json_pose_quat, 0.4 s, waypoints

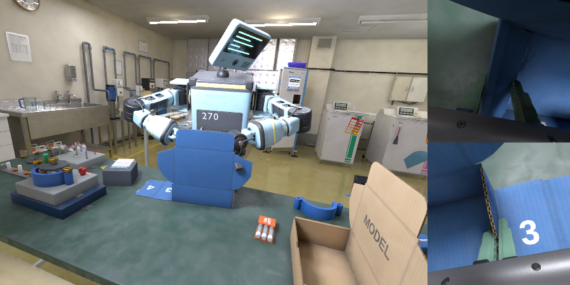R 505 -112 24, 53 0 -85, 1 -100 0, 3. L 486 108 43, 0 -3 -100, 1 -100 3, 38. Base. Camera 1256 126 449, -96 -12 -27, -14 99 6
{"right": {"position": [0.505, -0.112, 0.024], "rotation": [0.001, -0.961, -0.003, -0.277], "gripper": 0.003}, "left": {"position": [0.486, 0.108, 0.043], "rotation": [0.017, 1.000, 0.005, 0.001], "gripper": 0.038}, "base": [0.000, 0.000, 0.000]}

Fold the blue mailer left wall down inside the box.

{"right": {"position": [0.504, -0.111, 0.019], "rotation": [0.000, -0.961, -0.002, -0.275], "gripper": 0.000}, "left": {"position": [0.487, 0.119, 0.028], "rotation": [-0.041, 0.999, 0.005, -0.001], "gripper": 0.021}}
